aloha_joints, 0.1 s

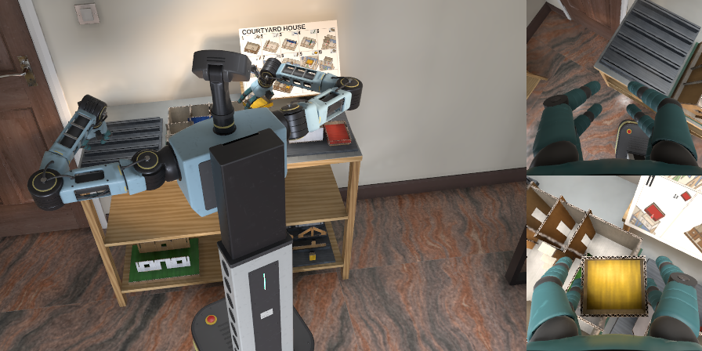R joints 69 78 -67 118 -111 65 -56, 526 -317 173, 54 7 -84, 13 -99 0, 112, tips 19 -64 131, 19 64 131, -19 53 134, -19 -54 134. L joints 109 88 -90 132 -103 84 -36, 450 338 261, 52 9 -85, 18 -98 0, 35, tips 19 26 131, 19 -26 131, -19 -26 131, -19 26 131. Torso joints 672. Base. Camera -1118 421 1307, 69 -32 -65, -45 -89 -4
[1.901, 1.531, -1.578, 2.301, -1.798, 1.473, -0.628, 0.32, 0.019, 0.026, 0.131, 0.019, -0.026, 0.131, -0.019, -0.026, 0.131, -0.019, 0.026, 0.131, 1.199, 1.369, -1.174, 2.055, -1.933, 1.143, -0.976, 1.00, 0.019, -0.064, 0.131, 0.019, 0.064, 0.131, -0.019, 0.053, 0.134, -0.019, -0.054, 0.134, 0.672, 0.000, 0.000, 0.000]

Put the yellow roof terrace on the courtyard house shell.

[1.901, 1.532, -1.578, 2.302, -1.798, 1.473, -0.628, 0.32, 0.019, 0.026, 0.131, 0.019, -0.026, 0.131, -0.019, -0.026, 0.131, -0.019, 0.026, 0.131, 1.199, 1.356, -1.174, 2.060, -1.923, 1.138, -1.010, 1.00, 0.019, -0.063, 0.131, 0.019, 0.064, 0.131, -0.019, 0.045, 0.136, -0.019, -0.046, 0.136, 0.672, 0.000, 0.000, 0.000]
